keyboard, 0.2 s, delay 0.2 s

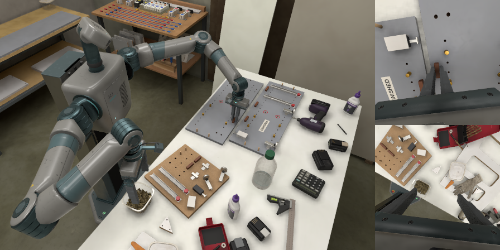R -180 806 508, 0 100 0, -13 0 -99, 122. L 267 1135 1167, 0 100 0, -85 0 53, 13. Base. Camera 1971, -1 71 70, 100 2 0

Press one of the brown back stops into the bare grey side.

L> f4 x12
